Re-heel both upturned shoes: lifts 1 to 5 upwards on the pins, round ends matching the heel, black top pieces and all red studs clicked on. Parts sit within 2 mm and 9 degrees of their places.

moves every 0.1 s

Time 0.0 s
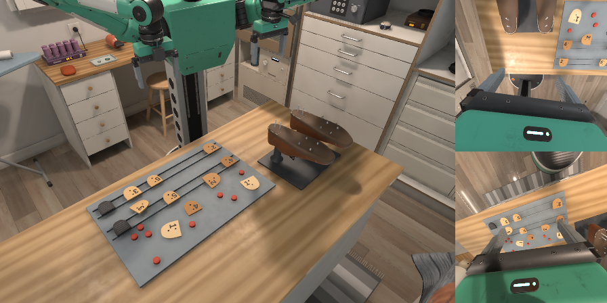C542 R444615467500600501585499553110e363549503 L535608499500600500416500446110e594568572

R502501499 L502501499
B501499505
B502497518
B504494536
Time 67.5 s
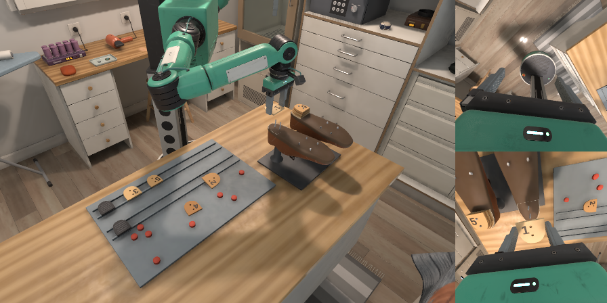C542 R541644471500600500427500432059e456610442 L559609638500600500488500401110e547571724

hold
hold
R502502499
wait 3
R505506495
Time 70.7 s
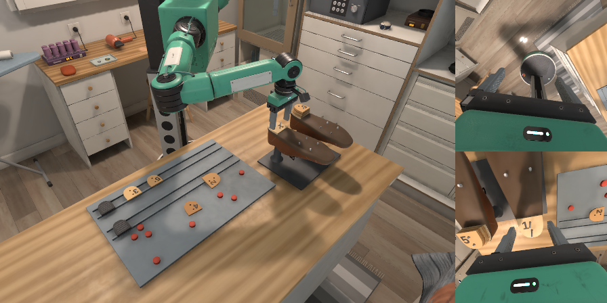C542 R545654467499600501427500432069e458612442 L559609638500600500488500401110e547572724

R483471489502500502500
R469488482503500502500
R460509477503500502500
R458522476503500503500e450484506
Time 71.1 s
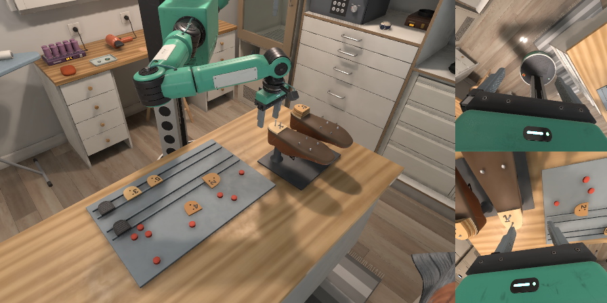C542 R531651460496600504427500432069e446608442 L559609638500600500488500401110e547571724

R460528476503500503500e452485509
R461530477503500503500e455488510
R461530477502500503500e458487512
R462529477503500502500
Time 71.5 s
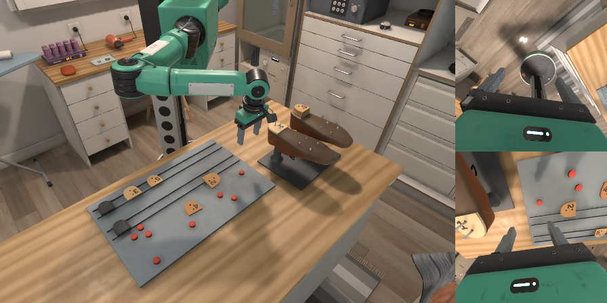C542 R514662451492599508427500432069e429603446 L559609638500600500488500401110e547571724

R460530477503500502500
R460529476503500502500
R461530477502500503500
R462531477502500503500
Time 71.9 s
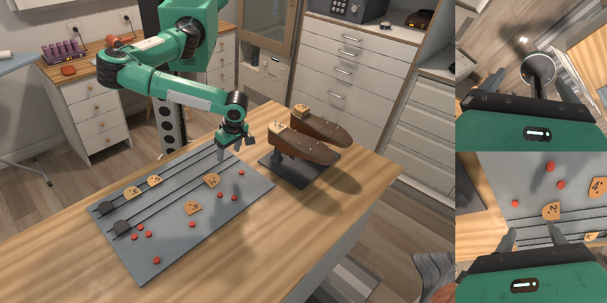C542 R497674442489599512427500432069e418597451 L559609638500600500488500401110e547572724

R466533479502500502500
R469534481502500502500e481494510
R478531486502500502500
R489525491
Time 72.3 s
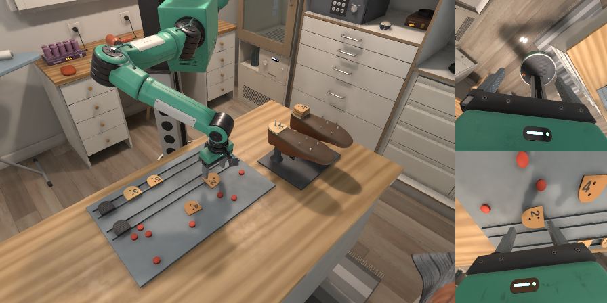C542 R485686436487598515427501432069e415596453 L559609638500600500488500401110e547572724

R498517496
R501509498
hold
R500502499
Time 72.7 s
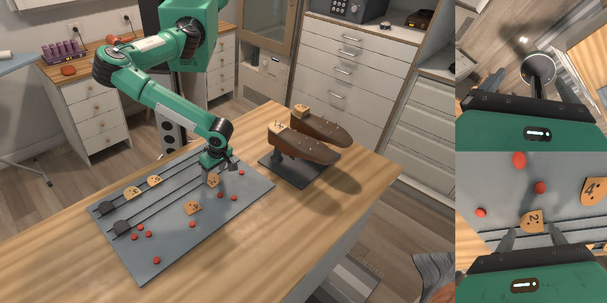C542 R485689436487598515427500432069e416596452 L559609638500600500488500401110e547572724

hold
hold
R501508498
R501514498501501501500
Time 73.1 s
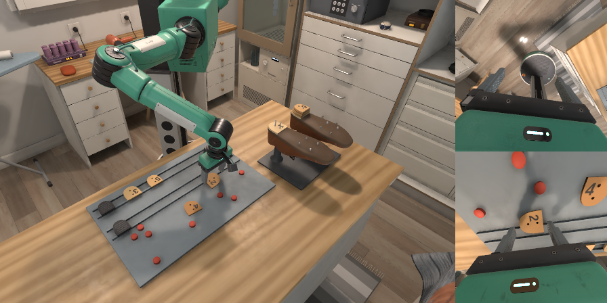C542 R485691436486598515427500432069e416596452 L559609638500600500488500401110e547572724

R500516499
R500514500500500500500
R500509500
R501505499
